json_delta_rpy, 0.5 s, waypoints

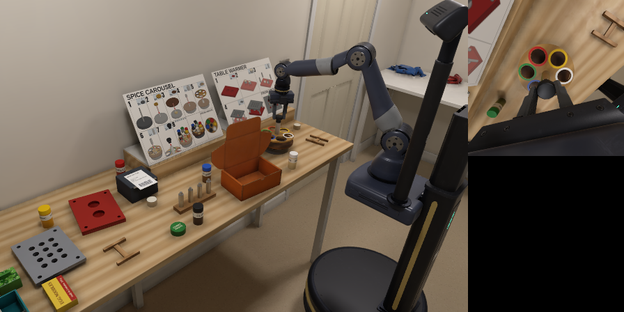R 570 129 170, -2 1 -100, -60 -80 0, 36. Base. Camera -407 1464 902, 59 -63 -50, -71 -70 5

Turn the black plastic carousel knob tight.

{"arm": {"position": {"x": 0.0, "y": -0.2, "z": -0.6}, "rotation": {"roll": -1.8, "pitch": -0.3, "yaw": -63.0}, "grip": 0.23}}
